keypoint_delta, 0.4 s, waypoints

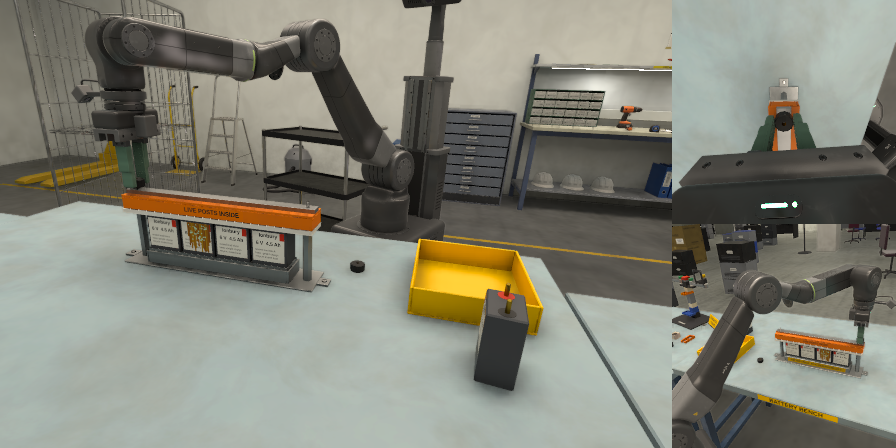R -360 166 683, 0 100 0, 17 0 98, 26. Base. Camera 321, 1 33 94, 100 -3 0

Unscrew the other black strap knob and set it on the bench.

R500497500519500529481500472
